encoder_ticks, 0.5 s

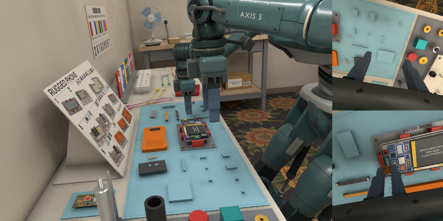R joints 48 21 -58 102 -126 109 -117, 417 -76 67, -1 -1 -100, -1 100 -1, 14. L joints 79 65 -72 116 89 -99 51, 401 284 199, 0 0 -100, 0 100 0, 62. Torso joints 369. Base. Camera 497 817 408, 0 -94 -35, -100 3 -9
2596,2289,1386,3209,611,3289,721,14,2946,2782,1230,3372,3061,916,2627,62,369,0,0,2048

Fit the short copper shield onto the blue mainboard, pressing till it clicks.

2648,2253,1312,3135,632,3220,740,12,2945,2783,1229,3372,3061,918,2626,62,370,0,0,2048
